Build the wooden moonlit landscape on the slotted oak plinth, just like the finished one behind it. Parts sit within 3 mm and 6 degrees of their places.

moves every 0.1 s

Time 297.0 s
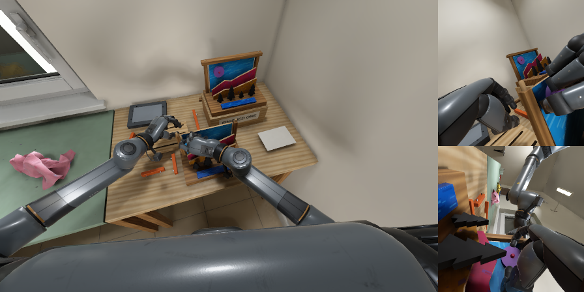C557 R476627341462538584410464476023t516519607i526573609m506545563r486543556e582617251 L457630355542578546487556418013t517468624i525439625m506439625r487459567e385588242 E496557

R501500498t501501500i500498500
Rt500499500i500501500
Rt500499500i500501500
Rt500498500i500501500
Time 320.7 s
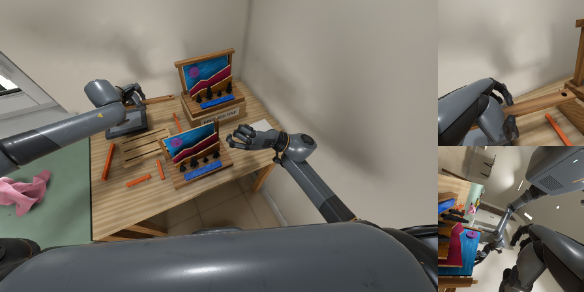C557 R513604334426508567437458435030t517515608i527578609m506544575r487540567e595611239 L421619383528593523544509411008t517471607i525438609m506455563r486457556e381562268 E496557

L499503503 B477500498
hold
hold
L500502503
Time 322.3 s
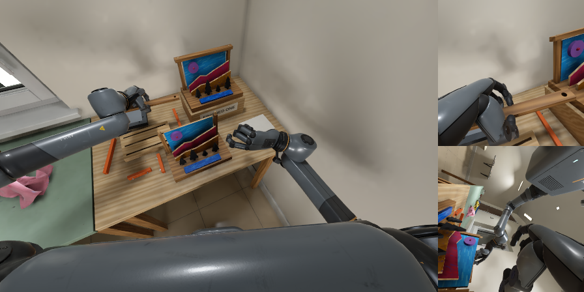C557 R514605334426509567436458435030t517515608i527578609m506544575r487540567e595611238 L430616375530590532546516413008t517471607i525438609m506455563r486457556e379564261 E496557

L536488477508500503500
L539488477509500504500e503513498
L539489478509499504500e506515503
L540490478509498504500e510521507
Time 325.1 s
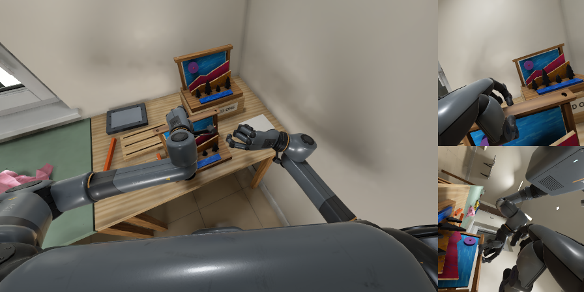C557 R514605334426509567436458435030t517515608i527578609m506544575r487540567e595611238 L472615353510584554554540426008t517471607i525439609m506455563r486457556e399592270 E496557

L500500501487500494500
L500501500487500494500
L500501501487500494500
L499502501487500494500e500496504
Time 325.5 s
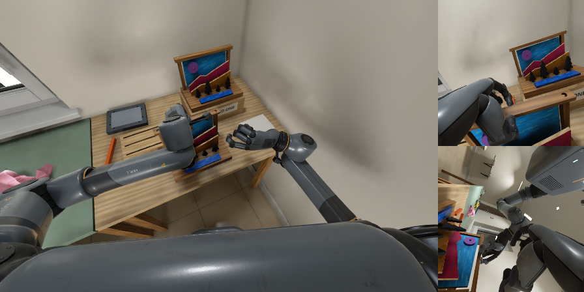C557 R514605334426509567436458435030t517515608i527578609m506544575r487540567e595611238 L472615353519591536557519420008t517471607i525439609m506455563r486457556e399591271 E496557

L499502501488500494500
L499502501490500495500
L500502501492500496500
L500502501493500497500
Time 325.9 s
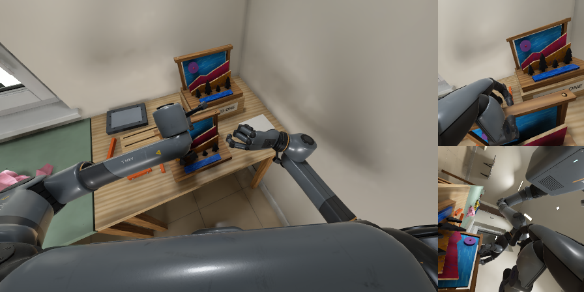C557 R514605334426509567436458435030t517515608i527578609m506544575r487540567e595611238 L472617352525594524558505419008t517471607i525439609m506455563r486457556e399591272 E496557

L499502501494500498500
L499502500496500498500
hold
hold
hold
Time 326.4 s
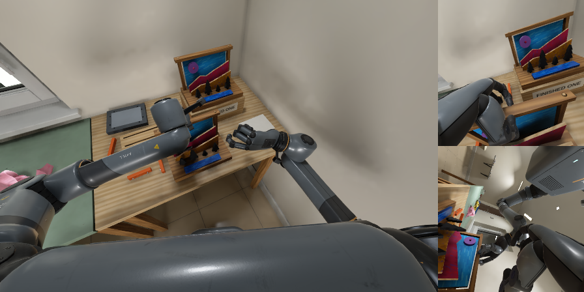C557 R513605334426509567436458435030t517515608i527578609m506544575r487540567e595611238 L472617352528594518558498419008t517471607i525439609m506455563r486457556e399591273 E496557

Lt502495499i500506497
Lt500499500i500501500
Lt500501500i500499500
Lt500502500i500498500
Lt500503500
Lt500503501i500498500
Lt500508501i501491500m500501503r500502502
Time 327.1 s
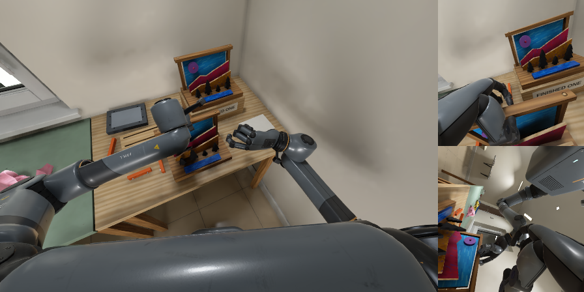C557 R514605334426509567436458435030t517515608i527578609m506544575r487540567e595611238 L472617352528594518558498419012t517474608i525436609m506455563r486457556e399591273 E496557

Lt500510501i501487500m500502507r500501505
Lt500513507i501483506m500501508r500503507
Lt500515513i501483513m500501507r500501509
Lt500514513i501486514m500499505r500500509
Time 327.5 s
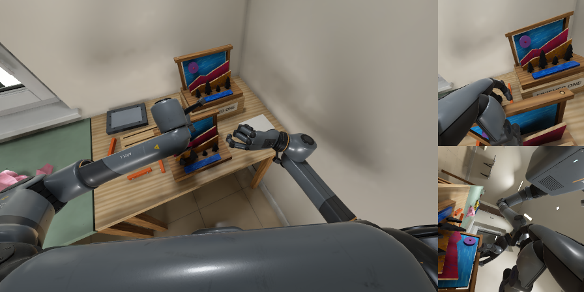C557 R513605334426509567436458435030t517515608i527578609m506544575r487540567e595611238 L472617352528594518558498419035t517488615i527417616m506457571r487460563e399590273 E496557

Lt500508508r500499508
Lm500499502
hold
L499498500t500501500r500500502
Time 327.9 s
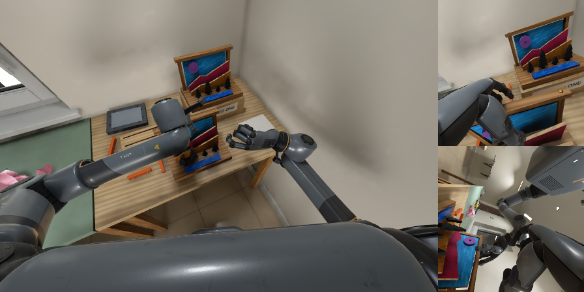C557 R513605334426509567436458435030t517515608i527578609m506544575r487540567e595611238 L472617352527594518558499419047t517497623i528410625m506456574r487460570e399590273 E496557

L496489499
L492477498r500500498
L486467498r500500496e490486502
L479462500r500500496e486482500
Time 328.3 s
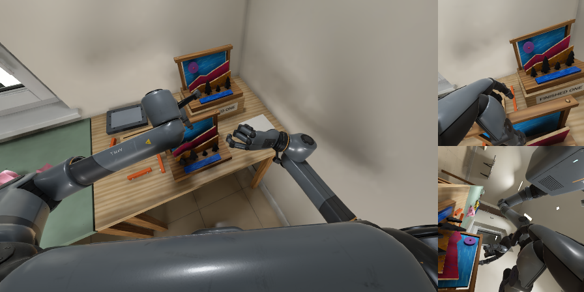C557 R513605334426509567436458435030t517515608i527578609m506544575r487540567e595611238 L468608352528594518558498419048t516498623i528410625m506456574r487460569e396587273 E496557

L470462502
L462467503
L456473504r500500499
L455479505
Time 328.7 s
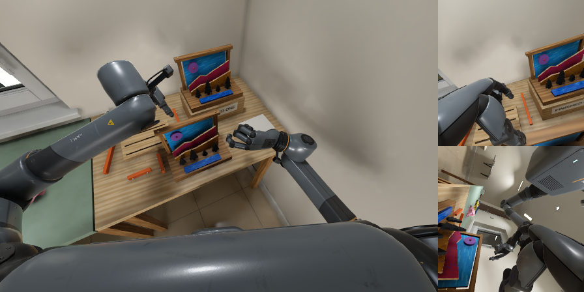C557 R514605334426509567436458435030t517515608i527578609m506544575r487540567e595611238 L453594353528594518558498418048t516498623i528410625m506456574r487460567e388580267 E496557

L459485505
L466491505e487487483
L476495504
L485497502
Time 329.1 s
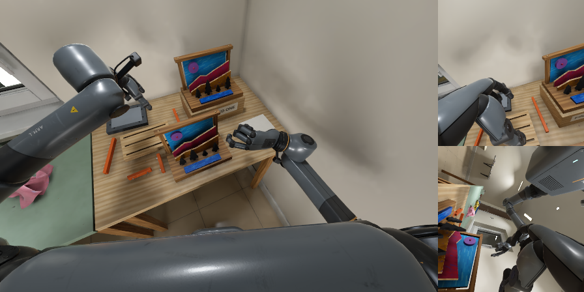C557 R514605334426509567436458435030t517515608i527578609m506544575r487540567e595611238 L438589355528594518558498418048t516498623i528410625m506456574r487460567e382575260 E496557

L493499501
hold
hold
hold
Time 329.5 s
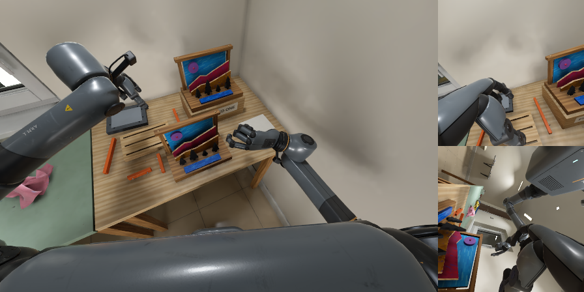C557 R514605334426509567436458435030t517515608i527578609m506544575r487540567e595611238 L436589355528594518558498418048t516498623i528410625m506456574r487460567e382574259 E496557

hold
hold
hold
hold
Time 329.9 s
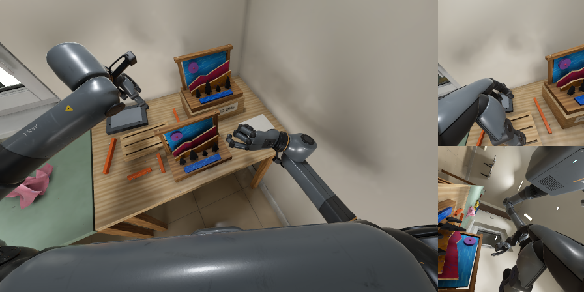C557 R514605334426509567436458435030t517515608i527578609m506544575r487540567e595611238 L436589355528594518558498419048t516498623i528410625m506456574r487460567e382574259 E496557

hold
hold
hold
hold
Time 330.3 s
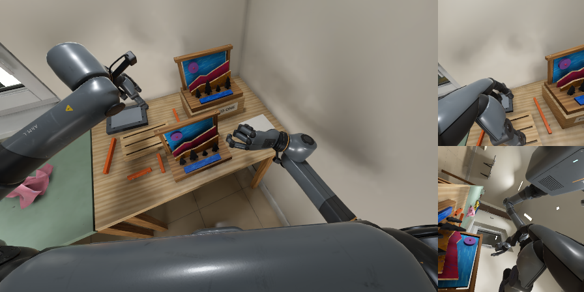C557 R514605334426509567436458435030t517515608i527578609m506544575r487540567e595611238 L436589355528594518558498419048t516498623i528410625m506456574r487460567e382574259 E496557

done
